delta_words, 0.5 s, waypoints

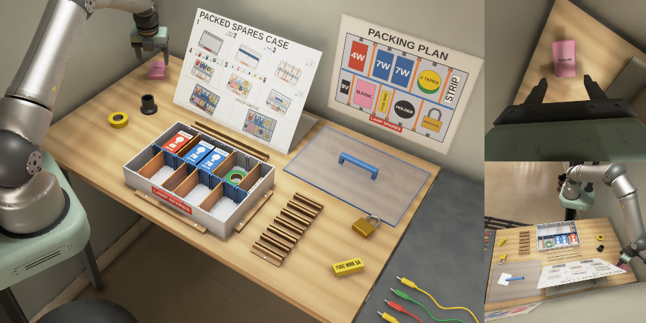R -277 939 1431, 0 98 17, 100 0 0, 73. Base. Camera 1016, 1 70 72, 100 -1 0

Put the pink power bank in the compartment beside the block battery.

R right 1 down 43 away 5 cw 1 B500500500
